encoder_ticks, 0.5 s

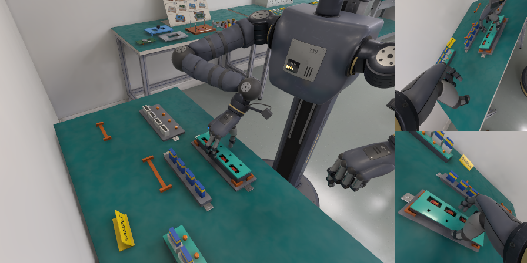R joints 73 26 -92 122 37 -99 102, 450 -38 59, -1 0 -100, 99 -14 -1, 60, tips 15 9 125, 24 84 125, 7 84 125, -10 40 62, -22 40 56. L joints 47 93 -42 127 100 -57 -9, 410 317 183, 0 1 -100, -74 67 1, 27, tips 15 -18 124, 15 -76 125, 7 -43 74, -10 -40 66, -21 -39 59. Torso joints 647. Base. Camera 919 356 646, -51 -57 -64, -75 66 1
2880,2339,1006,3438,2463,919,3204,60,15,9,125,24,84,125,7,84,125,-10,40,62,-22,40,56,2587,3105,1569,3488,3186,1399,1942,27,15,-18,124,15,-76,125,7,-43,74,-10,-40,66,-21,-39,59,647,0,0,2048

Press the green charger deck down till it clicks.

2880,2339,1006,3438,2463,919,3204,37,15,20,125,24,73,125,6,74,125,-10,40,66,-21,39,58,2587,3105,1569,3488,3185,1399,1942,27,15,-18,124,15,-76,125,7,-43,74,-10,-40,66,-22,-39,60,647,0,0,2048
